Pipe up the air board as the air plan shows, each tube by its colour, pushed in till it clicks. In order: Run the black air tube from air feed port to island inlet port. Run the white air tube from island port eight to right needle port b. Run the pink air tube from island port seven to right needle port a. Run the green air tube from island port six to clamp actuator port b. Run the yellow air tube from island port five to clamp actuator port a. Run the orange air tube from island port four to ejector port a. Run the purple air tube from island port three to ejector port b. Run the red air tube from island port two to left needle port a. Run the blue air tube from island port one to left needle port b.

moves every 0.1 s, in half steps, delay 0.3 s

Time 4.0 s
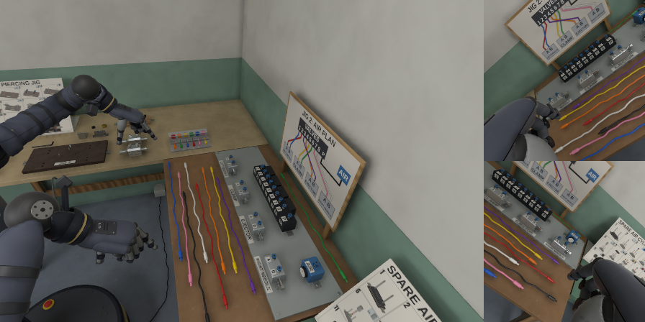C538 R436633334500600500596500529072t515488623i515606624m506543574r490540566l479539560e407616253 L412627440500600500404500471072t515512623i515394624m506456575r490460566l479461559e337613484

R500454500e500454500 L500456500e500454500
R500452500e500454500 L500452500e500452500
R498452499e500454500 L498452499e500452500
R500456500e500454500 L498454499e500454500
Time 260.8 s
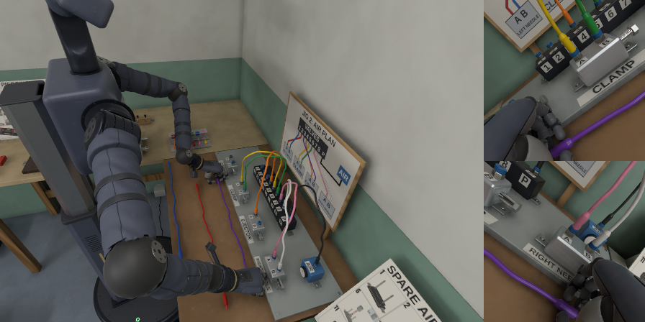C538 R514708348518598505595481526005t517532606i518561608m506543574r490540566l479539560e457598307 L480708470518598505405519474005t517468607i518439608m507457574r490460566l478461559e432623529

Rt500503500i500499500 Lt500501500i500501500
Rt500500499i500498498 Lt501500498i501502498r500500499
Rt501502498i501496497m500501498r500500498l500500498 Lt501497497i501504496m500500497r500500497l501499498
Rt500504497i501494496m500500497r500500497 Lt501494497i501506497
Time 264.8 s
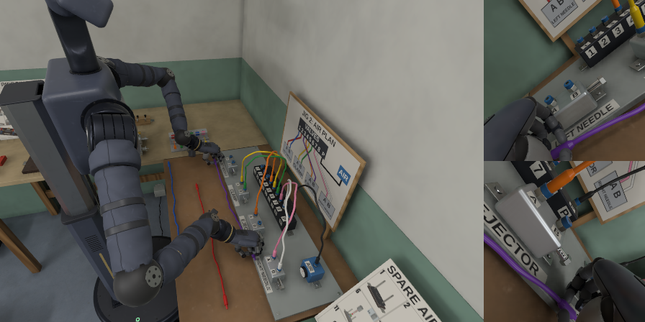C538 R516706375529591471594478526001t518534606i519557607m506544569r490541561l478540555e448631316 L476700496521598506406521474001t517466606i518444609m507455562r489457555l478458551e415615548

Rl500500501
R501506498492502500500
hold
hold
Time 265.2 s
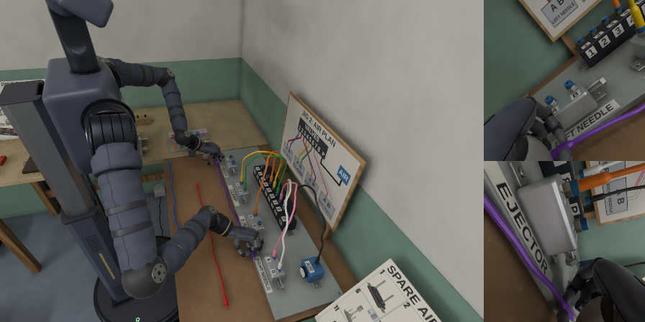C538 R516705375533578447594478526002t518534606i518557607m507544570r490541562l479540556e447641324 L476700496521598506406521474001t517466606i518444609m507455562r489457555l478458551e415615548

R496500515t500502499i500497500 L501500519
R486492536500500500500t501504498i501495499m500500499r500500499l500500499 L501500542
R467470545504498501500t501505498m500500497r500500497l501500498e499512512 L499500556
R451450545504498501500l501501498e496504501 L497502557
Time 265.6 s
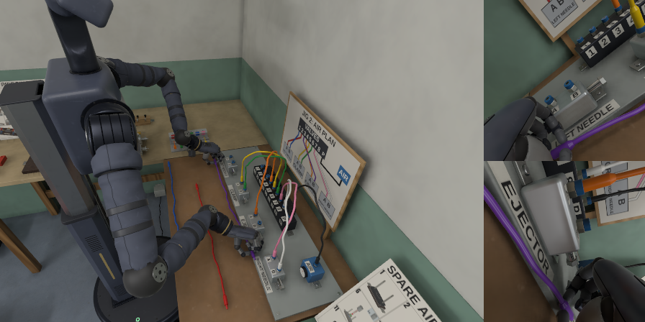C538 R516705375533577445594479526002t518534606i518557608m507544571r490541563l479540557e447642325 L476700496521598506406521474001t517466606i518444609m507455562r489457555l478458551e415615548

R452454541504500501500m500500497r500500497l501501498 L497504555e454498523
R465472538504500501500i500495497m500500497r500501497l500500498 L501508548
R487500525m500500497l500500498 L506520531
R503524511i501495497m500501497r500501498l500500498 L509530513
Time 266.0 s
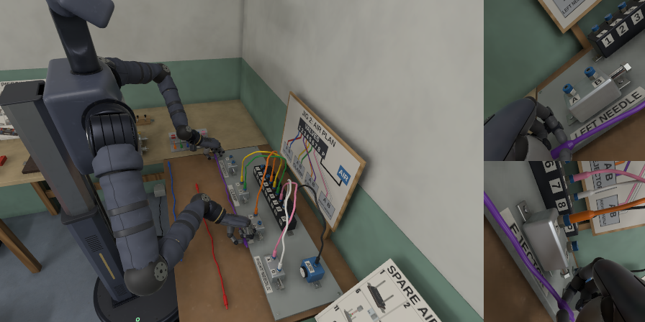C538 R508698384533579448594479527001t518534606i519556608m507544568r490541560l479540555e446644327 L476701508520598506406521474001t517466606i518444609m507455562r489457555l478458551e409611553

R508522502l500501498 L508522502
L504506499499500498500
Rr499501499l500501499
L498502499500500500500
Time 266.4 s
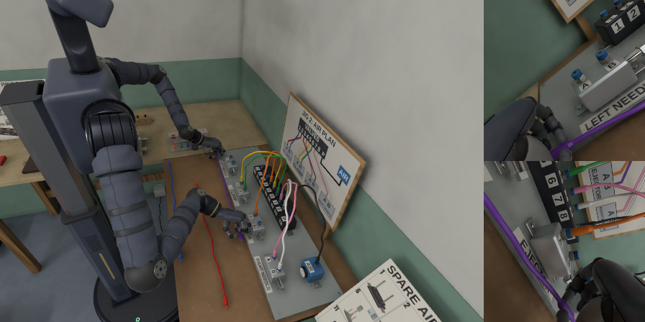C538 R506699389532579448594479526001t518534606i518556608m507544564r490542557l479540552e445648330 L477705513520598506406521474001t517466606i519444608m507455562r489457555l478458551e404614554

hold
hold
hold
hold
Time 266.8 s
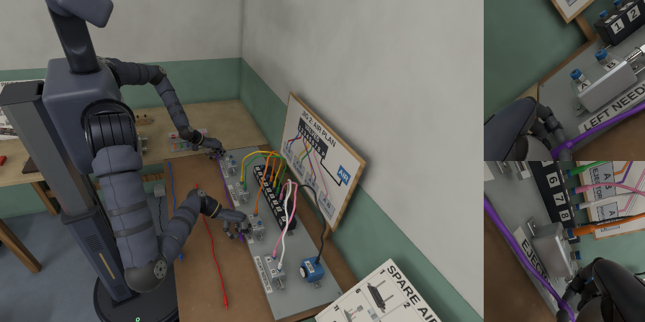C538 R506699389532579448594479526001t518534606i519556608m507545563r490543556l478542551e445648331 L478705513521598506406522474001t517466606i519444608m507455562r489457555l478458551e404614554

R501500498
Lt501496499
hold
hold
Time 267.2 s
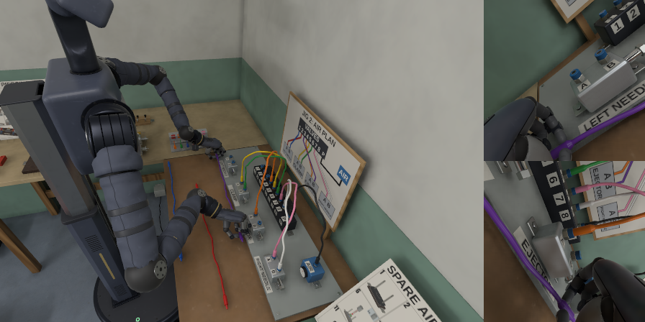C538 R506699389532579449594479526001t518534606i518556608m507545563r490543556l478542551e445648331 L478705513521598506406522474001t517466606i519444608m507455562r489457555l478458551e404614554

L500506500
L502510501502500501500t501498499i501504498m500500501r500500501l501500501
L502512501514496504500i501503498m500501502r500501502
L502512499527494507500t500499500m500501503r500501503l501501502e544508475
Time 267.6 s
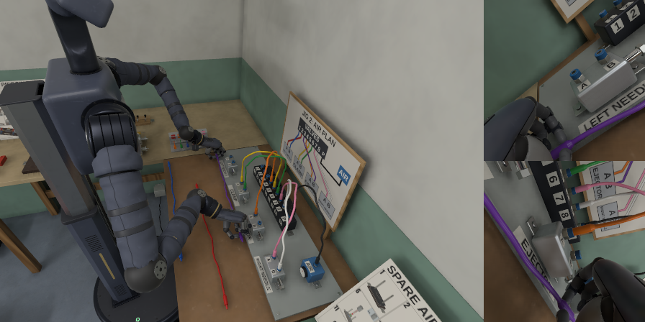C538 R506699388532579449594479526001t518534606i519556608m507545563r490543556l478542551e445648331 L478705513521598506406522474001t517466606i519444608m507455562r489457555l478458551e404614554

L502510499535492509500i500503499m500501504r500501503l501501503
R504502501 L502508499538492512500t500500501r500501503
L500508500538492512500i500503499m500500503l500501502
L500508500537492510500r500501502
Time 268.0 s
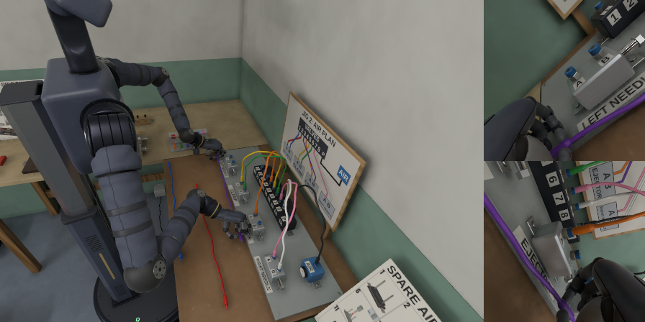C538 R506699388533579449594478526001t518534606i519556608m507545563r490543556l478542551e445648331 L478706513518597519406522474000t517465605i519444607m507456565r490458558l479459553e409615552

L500508500537490510500m500500502l500500501e547520455
L499508502537490510500i500503500l501500501e546520452
L499508502536492512500m500500502r500500501e540522451
L499508502534492511500
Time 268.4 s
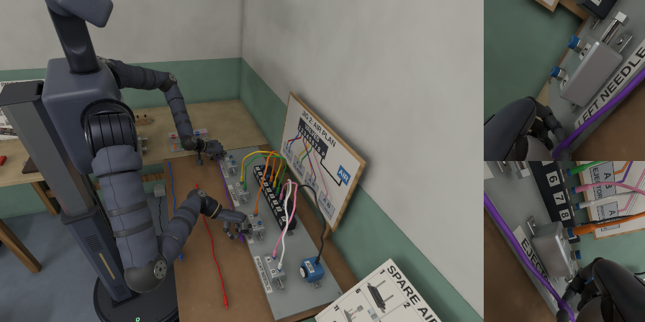C538 R506699388533579448594479526001t518534606i519556608m507545563r490543556l478542551e445648331 L478706514509589544406522474001t517465606i519443607m507456569r490459561l478460555e418619545

L499508502523494506500r500500501l500500501
L499508504i500502500
hold
hold
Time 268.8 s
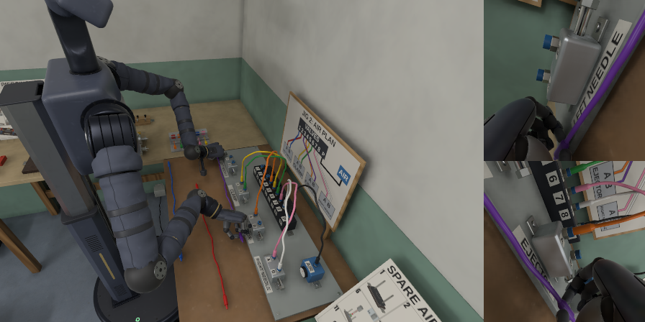C538 R506699388532579449594479526001t518534606i519556608m507545563r490543556l478542551e445648331 L478705514500576565406522474001t517466606i519443607m507456570r490459562l479460556e427622535

hold
R500496500t501510494i502491495m500500501r500500501l500500501 L499504504t502494497i501506498
R500494500502500501500t501517491i503485491 L499498504499500502500t502488494i502512495m500500499r500500499l500500499
R502490501508500502500t502520488i504482488 L498486506494500500500t503481489i504518489m500500497r500500497l500500498
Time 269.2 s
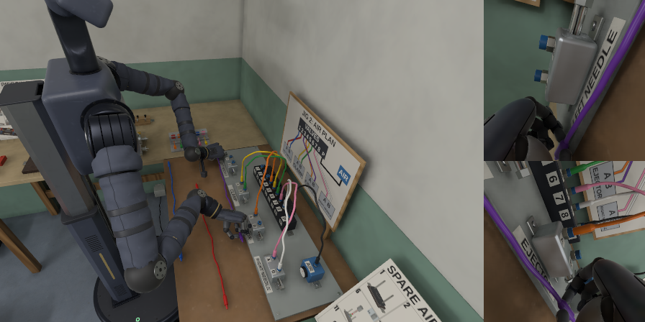C538 R506699388533579449594479526001t518534606i519556608m507545563r490543556l478542551e445648331 L477705514500575566406523474001t517466606i519443607m507456571r490459563l479460557e428623533

R500486500514500504500m500500499r500500499l501500500 L501470504486500496500t503480489i504518488l501499498
R498482499523500506500i504481487l501500499 L504456499477500494500i504518488m500500497r500500497l501499498
R501478498529502508500 L506450491471502492500m500500497r500499497l501499498e480458542
R501476498533502509500 L514448485467502491500m500500497l500500498e479458540
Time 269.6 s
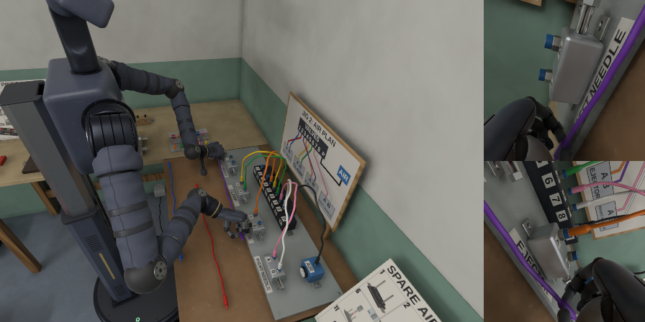C538 R506698388532581451594479526000t517535606i519556608m507545564r490543557l478542552e445647330 L477704514499576564406522474000t518465606i519444608m507456569r490459562l478460556e427622535

R502476499535504509500 L522450481465502491500i504519487m500500497r500499498l500500498e478462535
R504474501537504510500 L525448476463504490500
R505472503537504508500 L529448470463504490500m500499498r500499498l500499499
R505472503536508506500e506456471 L532450467465506493500
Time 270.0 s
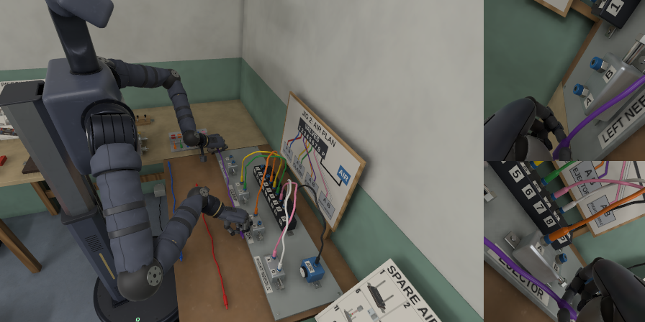C538 R506693389526592470596479520000t517536606i519556608m507545563r490543556l478542551e445641323 L480693512506589545407521470000t518464606i519444608m507456565r490459558l479459553e423614543

R507474506534512505500 L534454466465508493500
R506478508532516505500 L534464466467510493500
R506482510532520505500 L534474468467510493500
R505484512531522502500 L532480467467510493500e492490508
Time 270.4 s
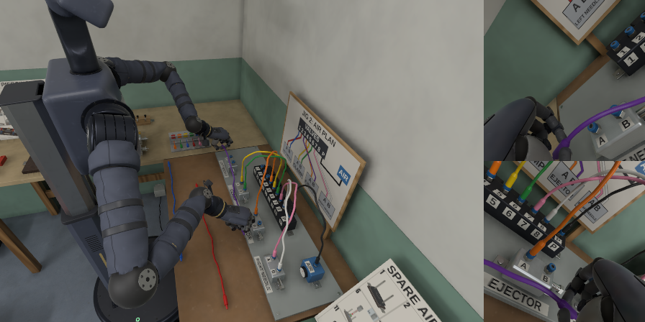C538 R507688390520598492597481511000t517536606i519556608m507545563r490543556l478542551e446631316 L486684505512597523407519468000t518465606i519444608m507455563r490458556l478458551e418608549

R505484514529522500500 L530484465468510495500
R505484518530522498500 L531486461468512495500
R507484519530522498500 L536488458468512495500
R512480508526526497500 L545488464470512496500
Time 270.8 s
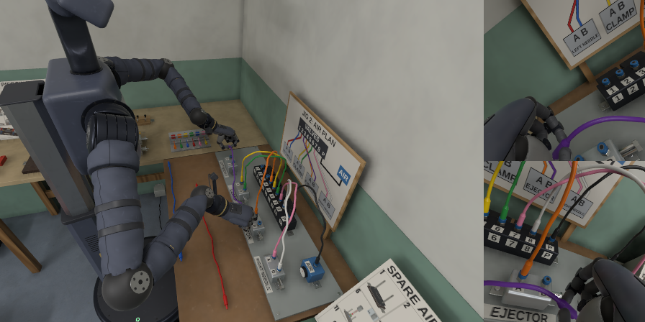C538 R508684394518597515598483491000t517536605i519556608m507545563r490543556l478542551e443630314 L494677496519598494406516470000t518464606i519444608m507455562r490458556l478458551e416605552

R516478496522528496500 L556488470474514497500
R518480495522528494500e478522513 L558492470474514497500e528494483
R519484499525526492500e477524517 L556496470472512497500e530496479
R518488503527522491500e470530521 L548500469468510497500
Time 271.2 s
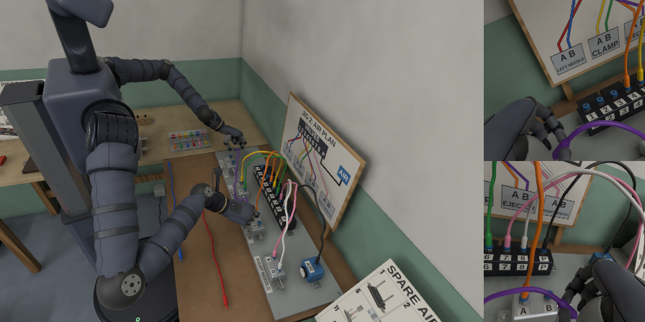C538 R510679397524592531594486470000t517536605i519556608m507545563r490543556l478542551e438636317 L503674487519594471404512476000t518464606i519444608m507455562r490458556l478458551e417606551

R515492506530520489500e465532524 L539502469467508499500
R515494506528520489500e463534529 L535502472466508501500
R517496507528522489500e461536537 L537502471466510501500
R518500509528522487500e461538543 L539502471467508499500
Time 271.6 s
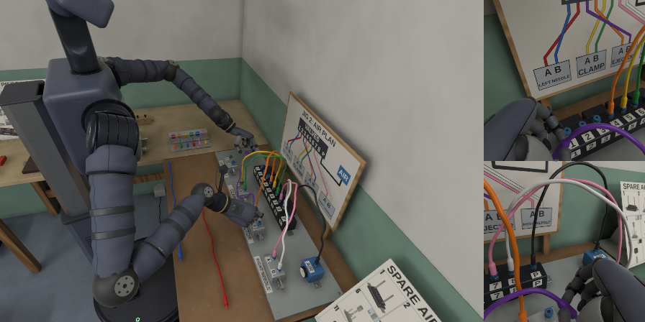C538 R515676397535583543586489451000t517536605i519556608m507545563r490543556l478542551e432641321 L515673479517585449402509482000t518464606i519444608m507455562r490458556l478458551e423605546

R518502509527520485500e460540547 L541502470467508499500
R519504507527520485500e462540550 L541502470466508501500
R519506507528520483500e463536554 L544500468468508502500
R517512507526516482500 L545502464470508502500e539528432
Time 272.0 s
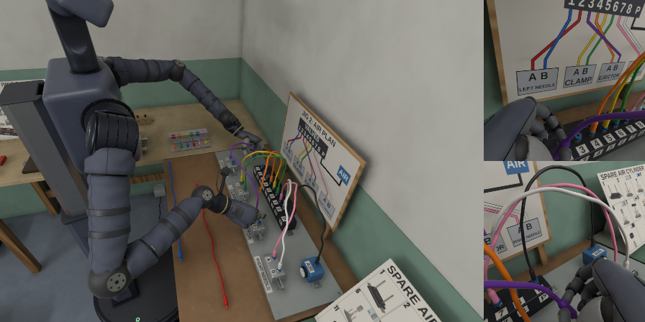C538 R519675399550569552576494436000t517536605i519556608m507545563r490543556l478542551e424649328 L523673472513569429401505487000t518464606i519444608m507455562r490458556l478458551e432603540

R513518506521512485500 L544504460473508501500e529550431
R507520504515508490500 L532518465481504503500e519556439
R501520502508504492500 L521526475489500501500e509554453
L509520488494500500500
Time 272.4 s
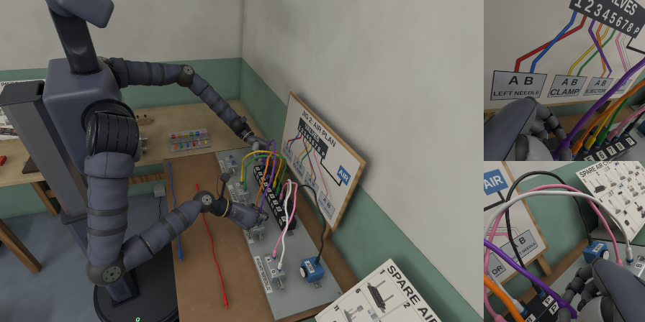C538 R523676401564552557567499426000t517536605i519556608m507545563r490543556l478542551e416657339 L532673464507551414400502493000t518464606i519444608m507455562r490458556l478458551e443602525

R498504499 L503508497
R500500500502500501500 L500500500500498500500
R500500500 L500500500
hold
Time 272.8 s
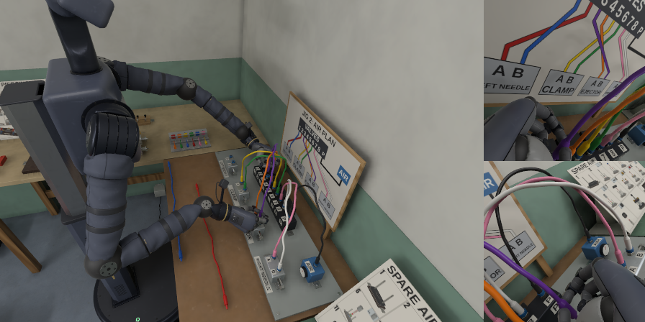C538 R524679401568545558565500424000t517536605i519556608m507545563r490543556l478542551e412659344 L536677460505544410400500495000t518464606i519444608m507455562r490458556l478458551e446613515

hold
hold
Rt504518490i505481486
hold
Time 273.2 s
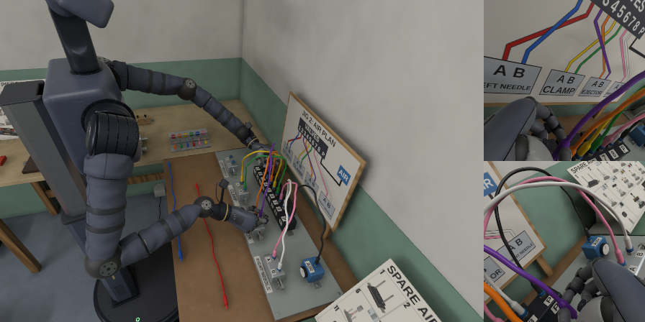C538 R524679401568545558565501424000t517536605i519556608m507545563r490543556l478542551e412659344 L536677460506544410400500494000t518464606i519444608m507455562r490458556l478458551e446613515

hold
hold
hold
hold
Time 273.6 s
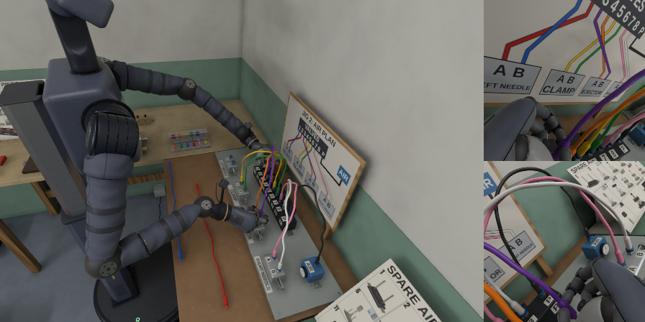C538 R524679401568545558565500424000t517536606i519556608m507545563r490543556l478542551e412659344 L536677460506544410400500494000t518464606i519444608m507455562r490458556l478458551e446613515

R500504500503500495500 L500504500501500498500
R500510500507500489500 L500510500499500498500
R498514499510500486500 L500512500e496524493
R498514499510500486500 L502512501499500498500
R498516499509500490500 L502514501499500498500
